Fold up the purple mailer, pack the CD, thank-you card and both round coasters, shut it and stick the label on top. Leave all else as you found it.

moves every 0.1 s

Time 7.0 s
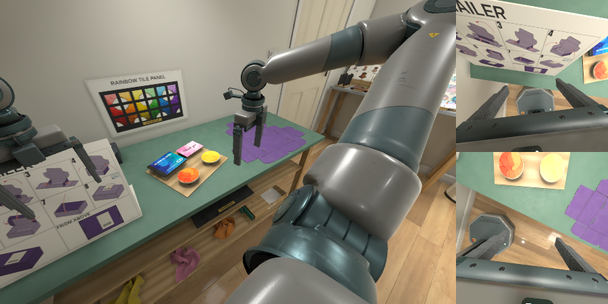C537 R516593370500600500560500580128e594501344 L394587318500600500560500580128e369531237 E447536

R500499499 L500499498
R500497499 L500497498
R500491498e499493502 L500491499e501493502
R501483498e499485502 L500483499e501485502
R501474498e499476501 L501474499e501476502
R501467498e499472500 L501467498e501471502
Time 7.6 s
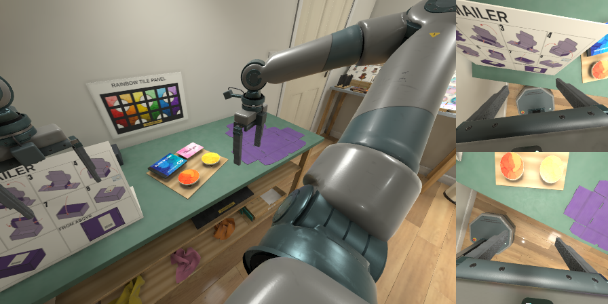C537 R516592370500600500560500580128e594501344 L394587318500600500560500580128e369531237 E447536

R500465499e499471500 L501465498e502470502
R500468499e499472501 L500469498e501472502
R500470499e498473502 L500470499e501473502
R500471499e499473502 L500472499e501474502
R500472498e499473502 L500472499e501474502
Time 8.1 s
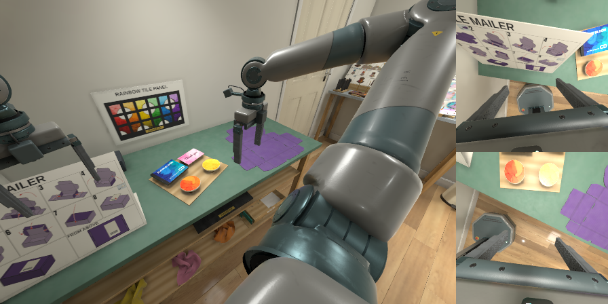C537 R516591370500600500560500580128e594501344 L394585318500600500560500580128e370530237 E447536

R500472498e499473502 L500472498e500474501
R500472498e499473503 L500472498e500473501
R500472498e499473503 L500472498e500473501
R500475498e498474504 L500475498e500475502
R501482499e498480504 L501482498e500481502
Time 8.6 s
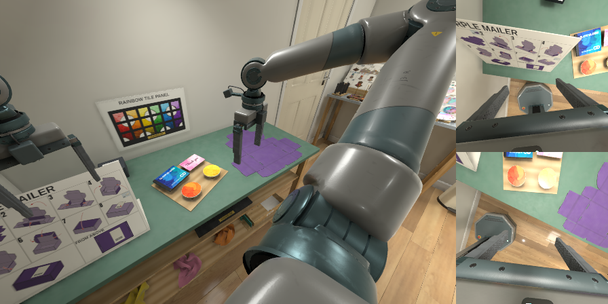C537 R516591370500600500560500580128e594501344 L394586318500600500560500580128e370531237 E447536

hold
R501495499
L500498499
hold
hold
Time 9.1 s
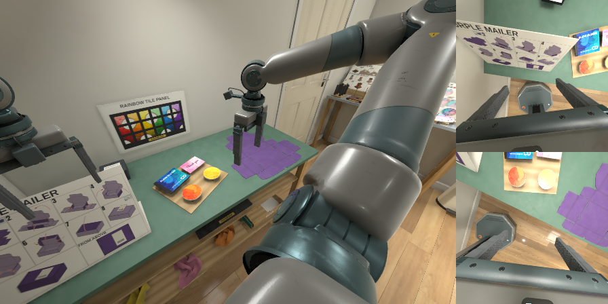C537 R516593370500600500560500580128e594501344 L394587318500600500560500580128e369531237 E447536

R500498498
hold
B500499499
B501494496
B503488492
B505481487
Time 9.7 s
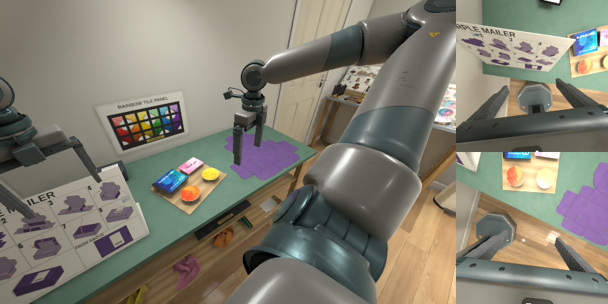C536 R516592371500600500560500580128e595501346 L394587318500600500560500580128e370531239 E447536

B506474482
B507467478
B508461474
B509455470
B510450467
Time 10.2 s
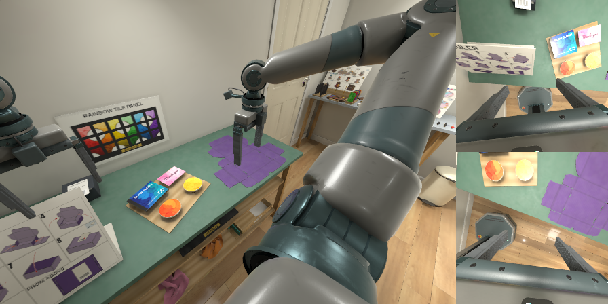C537 R516592371500600500560500580128e597501346 L394587318500600500560500580128e371531242 E447536

B511446464
B511442461
B511439459
B512437457
B513435455
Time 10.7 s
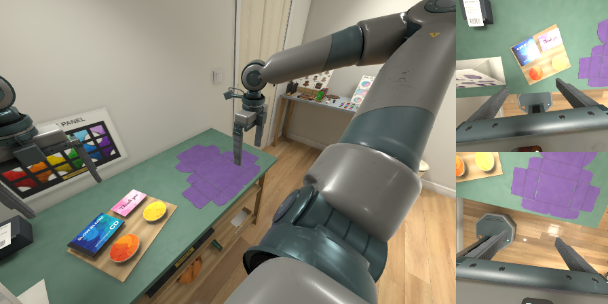C537 R516592370500600500560500580128e594501344 L394587318500600500560500580128e370531237 E447536

B513433455
B512433455
B512434455
B513435456
B513437458
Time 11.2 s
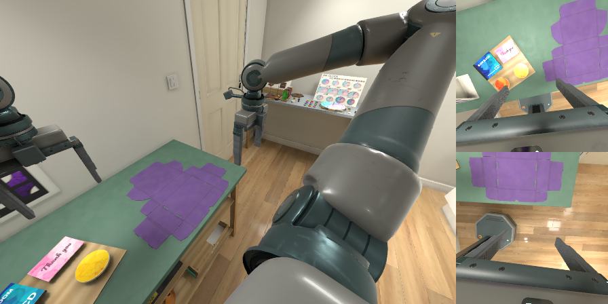C537 R516592370500600499560500580128e597501346 L394587317500600500560500580128e371531242 E447536

B512439459
B511443461
B510447464
B509452468
B509457471
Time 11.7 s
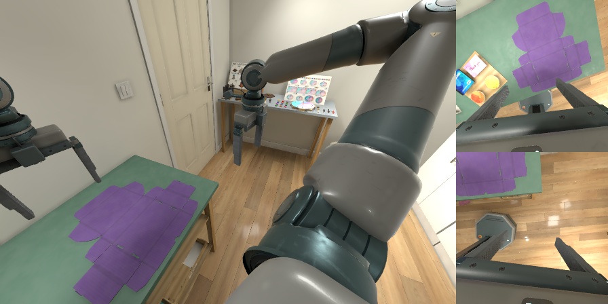C537 R516592370500600499560501580128e593501343 L394587317500600500560500580128e369531236 E447536

B508463475
B506469479
B505475483
B504482488
B503490493
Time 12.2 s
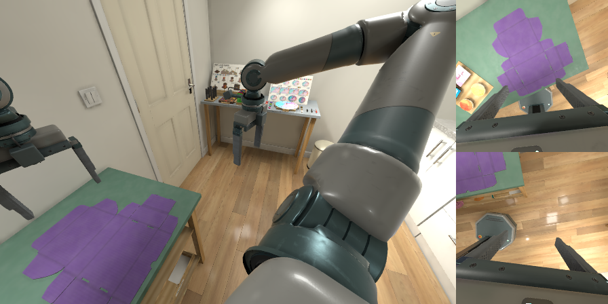C537 R515592370500600499560501580128e593501343 L393587317500600500560500580128e369531236 E447536

hold
hold
hold
hold
hold
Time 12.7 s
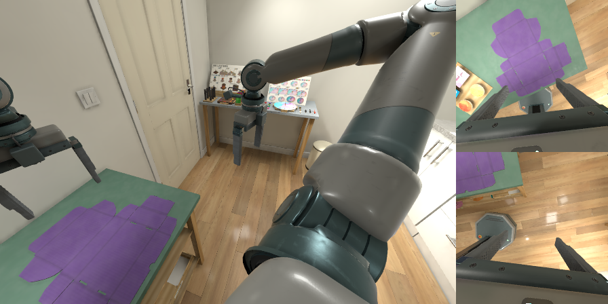C537 R516592370500600500560500580128e594501345 L394587318500600500560500580128e370531237 E447536

hold
hold
hold
hold
E509501
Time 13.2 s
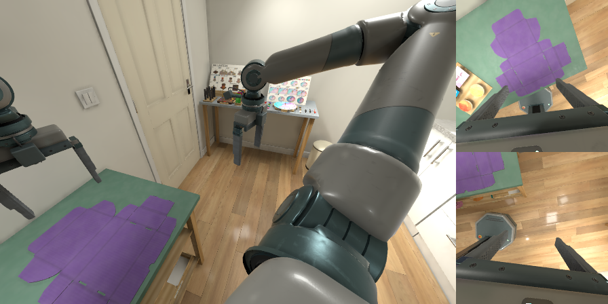C537 R516592370500600500560500580128e594501344 L394587318500600500560500580128e369531237 E447536

L501499499 E531505
E563510
E596515
E623519
E639521
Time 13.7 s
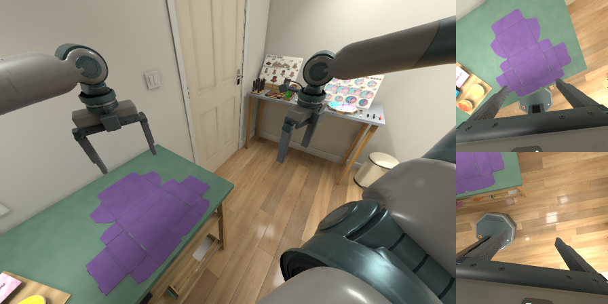C539 R554591360500600500580500560128e622500314 L422586343500600500580500561128e377530272 E463539

E642522
E632520
E610517
E577512
hold
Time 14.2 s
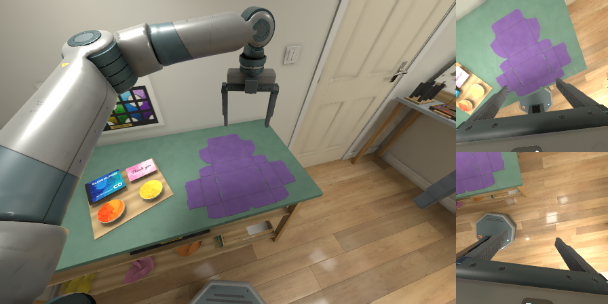C545 R625589295500600500600500496128e647498216 L513584366500600500600500496128e432528340 E503545

R499499499
hold
hold
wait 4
R499499499
R501500501501499501500
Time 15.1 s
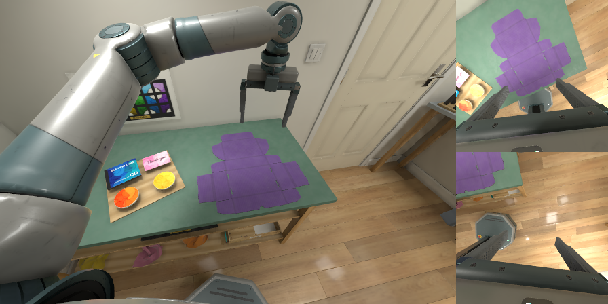C546 R631589282500600500599500486128e645498201 L526584364500600500599500486128e444528347 E509546

R503502502
R505503504502498502500e509514501
R506505506503497502500e511519500
R508507508503497503500e513523501
R509510510503496503500e515527502
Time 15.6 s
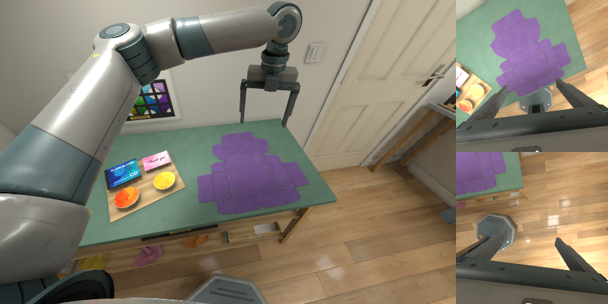C546 R634591285496600503599504489128e648503201 L526584364500600500599500486128e444528347 E509546

R511512512504495503500e516531503
R512513514505494504500e517535503
R513516516505493504500e518538504
R513519518505493504500e519543507
R512522520505492504500e520548510
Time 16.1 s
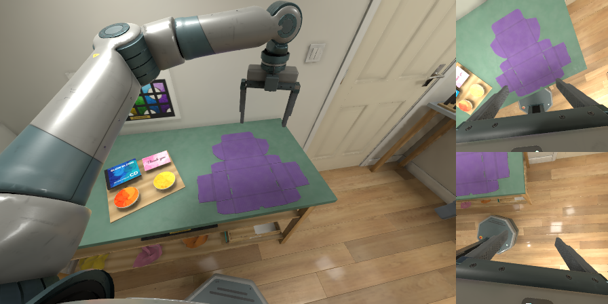C546 R639597291490599508599510498128e654516201 L526584364500600500599500486128e444528347 E509546

R512525523505491505500e519550513
R510528525506489505500e518554516
R508531528506488505500e517557520
R505533531506487504500e515558525
R502536534505486504500e514560530
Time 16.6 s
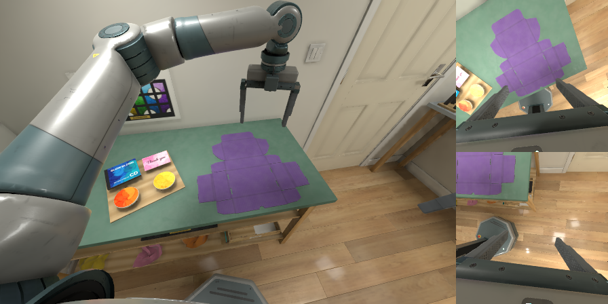C546 R643609302481597513597517514128e661536207 L526583364500600500599500486128e443528347 E509546

R499538537505485504500e511560535
R495538540505484504500e508560540
R490539543505483503500e505558545
R485539546505481502500e501556549
R480539549505480501500e497553554
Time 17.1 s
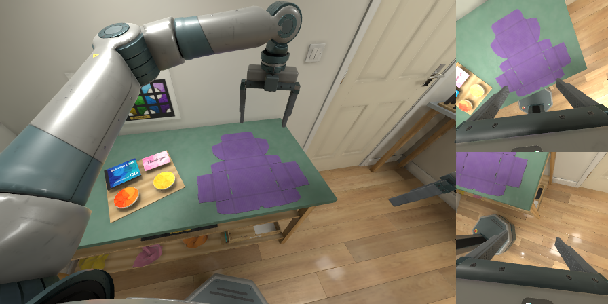C546 R640625318472595514590521538128e664559222 L526584364500600500599500486128e443528347 E509546

R475537551505479501500e493550559
R470535553504478500500e489545562
R466532554504477500500e484543566
R463529555504476498500e480538568
R459526555504476498500e477531569
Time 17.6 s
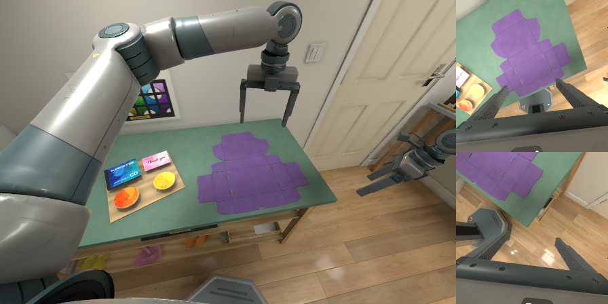C546 R628639339468594509574519565128e660577246 L526584364500600500599500486128e443528346 E509546

R456523554504475497500e474524569
R454518553504475496500e470520570
R453514552504475495500e467515569
R452509550504475494500e464510568
R452506549504475493500e462505565
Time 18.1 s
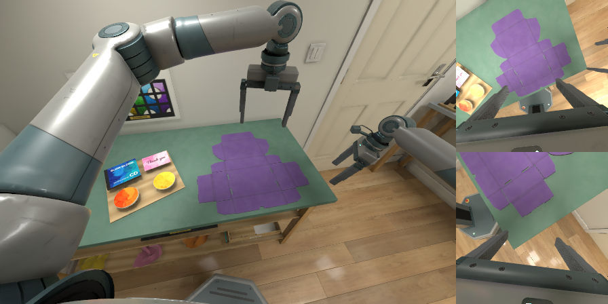C546 R612646358470595503551514585128e648584272 L526584364500600500599500486128e444528346 E509546

R453502546504476492500e461501562
R454499543504476492500e460497559
R455495541504477492500e459494555
R457493538503478492500e458491552
R459491535503479491500e459488547
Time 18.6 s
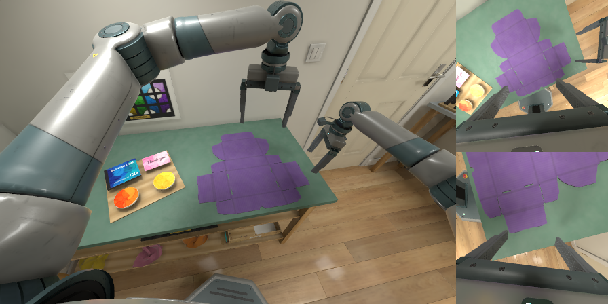C546 R595646375479598499522506597128e633583294 L526584364500600500599500486128e444528346 E509546

R462489531503481491500
R465488529503482491500
R468487525503484492500
R471487523502485492500
R474487520502487493500
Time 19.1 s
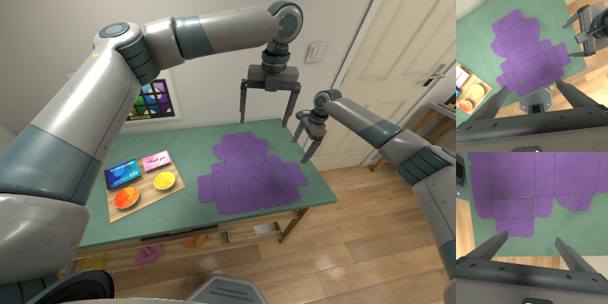C546 R580642388492600498495501600128e620578309 L527584363500600500599500486128e444528346 E509546

R477487517502488493500
R481489514502490494500
R484490511502492495500
R488492508501494496500
R491494505501495497500
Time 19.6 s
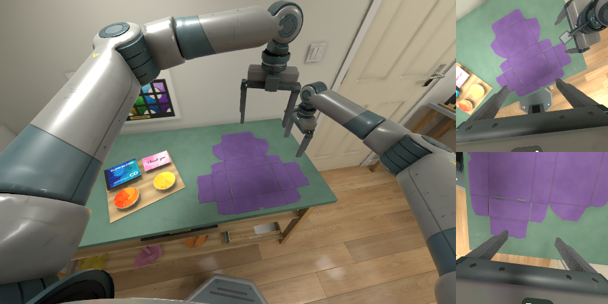C546 R574638393499600499483500599128e611575315 L527584363500600500599500486128e444528346 E509546

R494495503
hold
R498498500
Re497497502
hold
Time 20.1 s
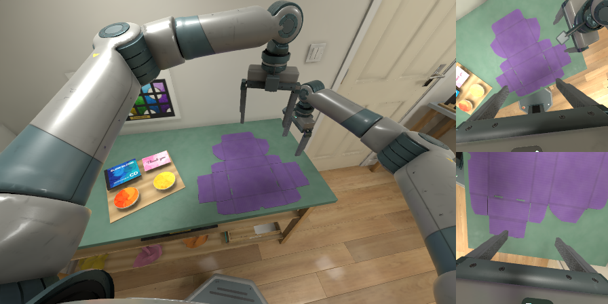C546 R573638394500600500481500598128e609574316 L527584363500600500599500486128e444528346 E509546

hold
hold
R499501499 L489514491500508500500
R499504499500500500486 L478529483500516500485
R499507498 L469541477500522500500
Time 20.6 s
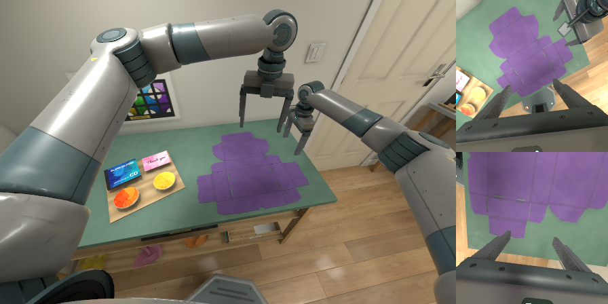C546 R573639394500600500481500598114e609573316 L523589361500600500597500476113e441530347 E509546

R498508498500500500485 L466545475500524500485
R498508498 L465546474500525500500
R499507499500500500486 L466547473500526500486
R500507499 L466547473499526500500e464530500
R500507499500500500486 L466547473499526500485
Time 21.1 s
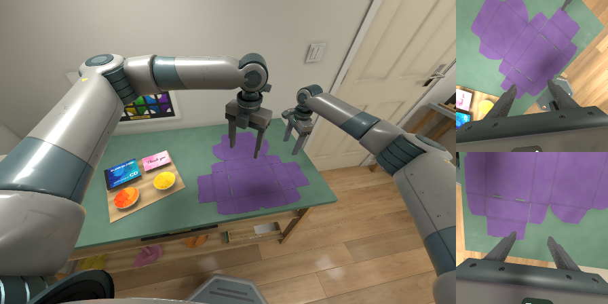C546 R573642394500600500481500598072e609575316 L510607351500600500583500445071e427542348 E509546

R499508499 L465547473499526500500
R499507499500501500486 L466547473499526500486
R499508498 L466547473500525500500
R499508498500500500485 L466548473500525500485
R500508498 L466547473500525500500
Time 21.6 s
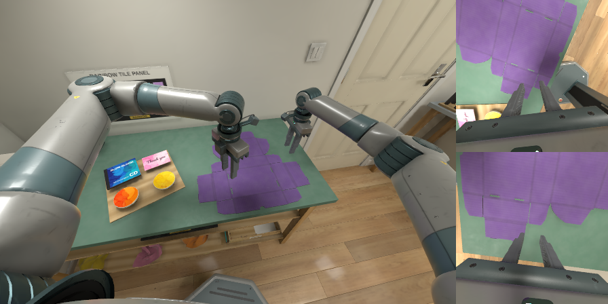C546 R573644394500600500482500598042e609577316 L498624342500600500562500421040e414553346 E509546

R500508499501500500486 L466547473500526500486
R500508499 L466547473500526501500
R500509499500500500472 L466547473500526501474e472526489
R499512498500500500500 L466548473500524500500
R499514498 L468545474500521500500
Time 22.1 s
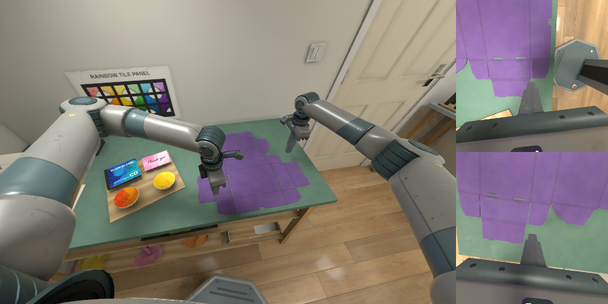C546 R573650394500600500482500598000e608579316 L484646331500600500528500404000e402565342 E509546

R499512498 L476534480499515500500
hold
hold
L498501497
hold
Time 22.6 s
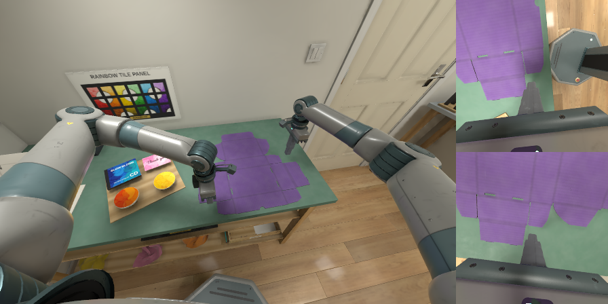C546 R573652394500600500482500598000e608581316 L479652327500600500518500402000e397570339 E509546

hold
hold
hold
R500498498
hold
hold
R500498498
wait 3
R499518498 L502518500501500500500
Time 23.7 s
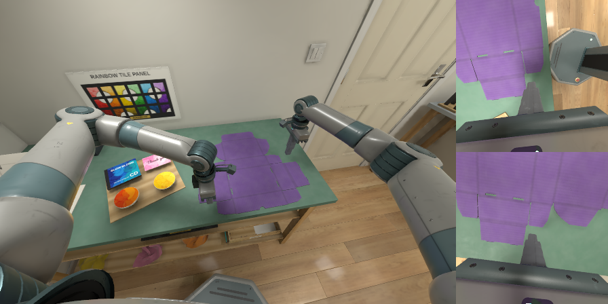C546 R573652393500600500482500598000e609581315 L479652327500600500518500402000e397570339 E509546

R498536497 L504535501
R497542496 L504540502
R497533496 L503532504
R495518494 L504518505
R495508492 L504508505
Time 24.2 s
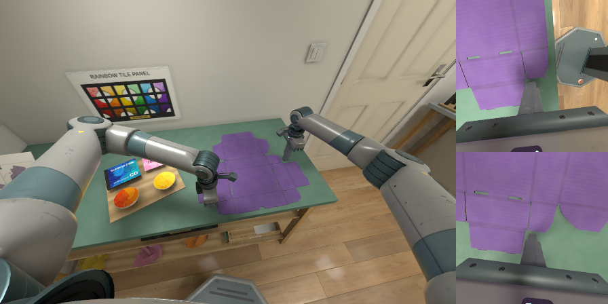C546 R572664392500600500482500598000e606587314 L480664328500600500518500402000e399578338 E509546

R495503492500501500500 L500503508501501499500
R497503494500503500500 L496503514501503499500
R497503496500506500500 L489503523501506499500
R496503496499509500500e498499501 L481503529500509500500
R495503494499511500500e498501501 L476503535501511500500
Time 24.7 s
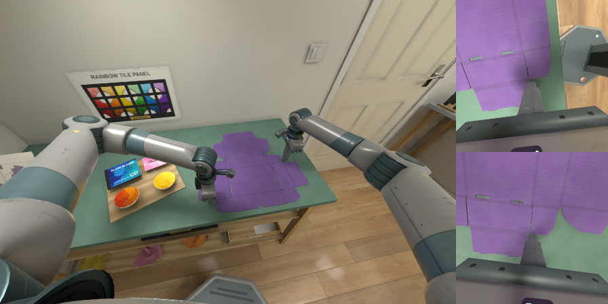C546 R571664392500600501487499599000e607588314 L479664334501600499513499401000e396576338 E509546

R494503493499512500500 L471503540501511501500
R492503493499512500500 L470503542501512500500e480486493
R491503493499512500500 L470503542501512500500
R489503492499512501500 L471503542502512500500
R488503493499512501500 L473503541501512501500
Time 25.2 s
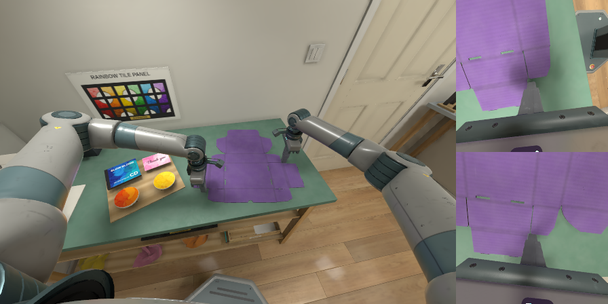C546 R570664390501600501502499600000e607588314 L469664347500600500498500400000e388571336 E509546

R489503494499510501500 L477502536501510500500
R499500500500499500500 L500501500500500500510
L500500499500500500505
hold
hold
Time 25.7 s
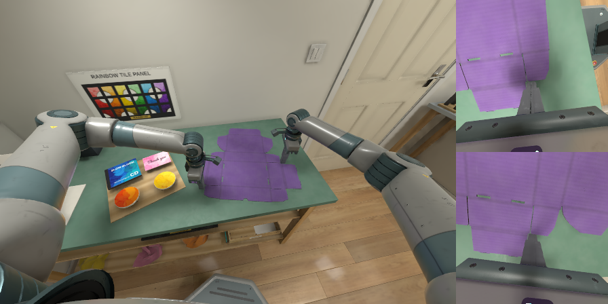C546 R569664389501600500506500600000e608588314 L467664351500600500495500400000e388570335 E509546

hold
R502500500501501500500 L498500504501502500500
R501500499501502500500 L495500509501503501500
R500500498500504500500 L492500515501505501500
R498500497500505500500 L489500517500505500500
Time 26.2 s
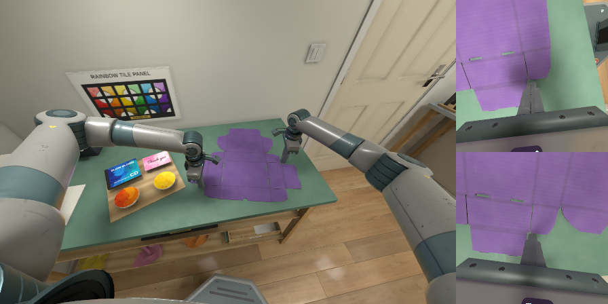C546 R569664389500600501507499600000e608588313 L466664353500600500492500400001e387570335 E509546

R496500496500505500500 L489500517500505500500
R496499496500505500500 L489500515500505500500
R497495498 L491496509
R498490500500502501500 L494490502
R485481504499501506500 L507482495501501500500
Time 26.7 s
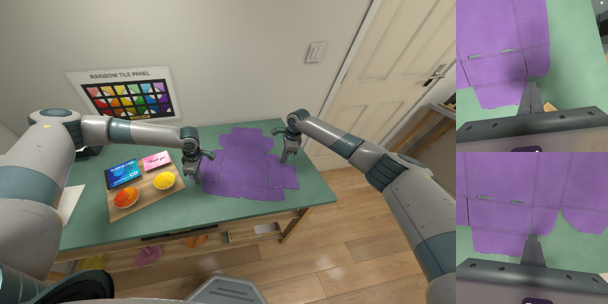C546 R568664388500600500513500599000e608588313 L462664358500600500487500401000e385568334 E509546

R468476506499501511500 L521477491501500500513
R451476507498501516500 L535478489502500500500
R443481508498501519500 L542482488502500500516e534494518
R438486509497502520500 L546487488502500500500
R437489509497502521500 L547490488502500500516
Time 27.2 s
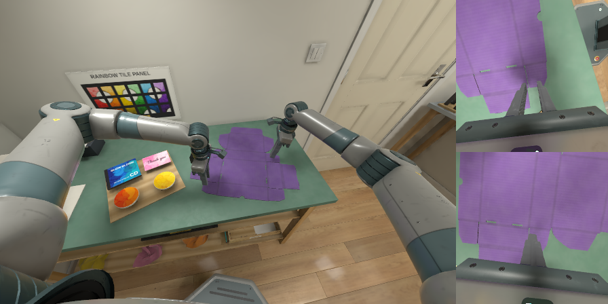C546 R551655391481598498514505599000e602588316 L474656354500600502486502401028e394565339 E509546

R436494508497502521500 L548494487
R436498508498502521500e467511509 L548498487502500499516
R436502508498502521500 L548502486502500499500
R437504509498502521500 L548505487502500499516
R444509508498501518500 L546510487502500500500
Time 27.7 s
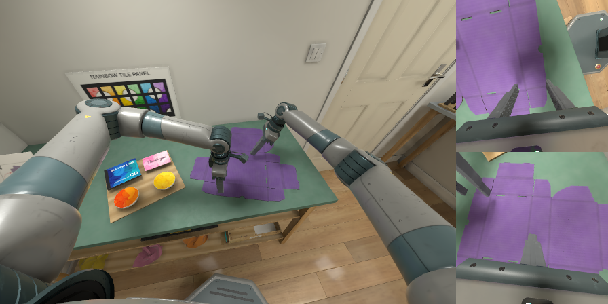C546 R528655395456590495514513598000e589593320 L491655350500600504486504401074e410568344 E509546

R454513506499501515500 L542514489502500500514
R470515504500501510500 L530512491
R484515501
R494514499
R498512499
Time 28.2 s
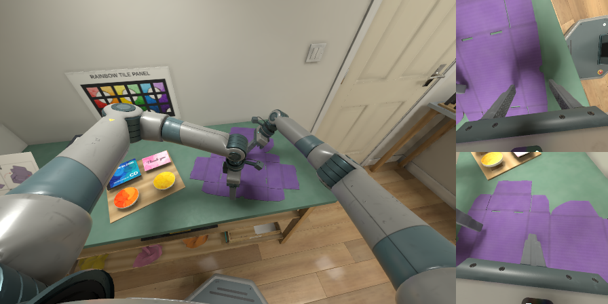C546 R513661397442581494513517598000e579598320 L504659347500600506487506401090e422572346 E509546

R500509498
hold
hold
L500500500
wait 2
L505503501500499499500
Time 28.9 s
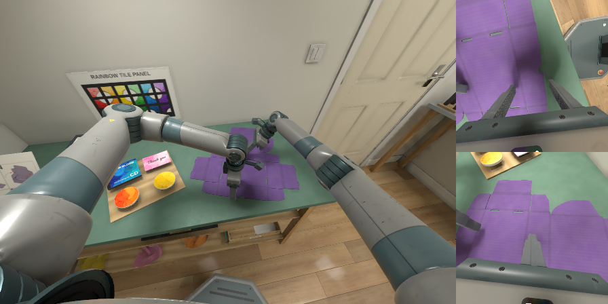C546 R514662398441581494513516598000e579598321 L504660347500600506486506401090e422572347 E509546

L509507502500498499500e509503501
L509510503
L506511505500498500500
L503508506
L501505508
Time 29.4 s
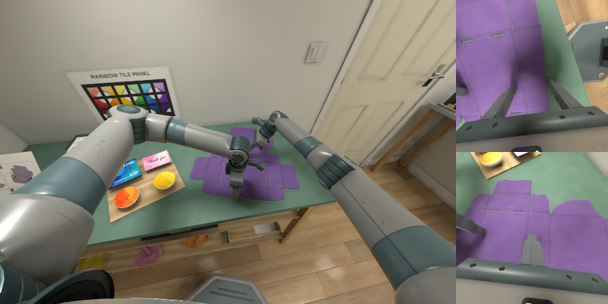C546 R513661398441581494513516598000e579598321 L507663349501600506489506401090e424573347 E509546

L501501508
L501500509
L501495508
R500506498 L501488507
L501475507
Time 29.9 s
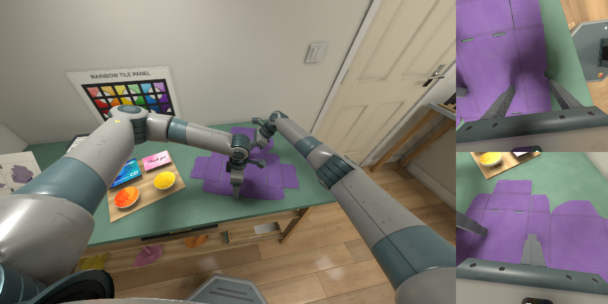C546 R514661398441581495513516598000e579598321 L507663350500600505489505401092e425573347 E509546

L501462508
L501451512
L502445517
L502442523
L503443528e499464502
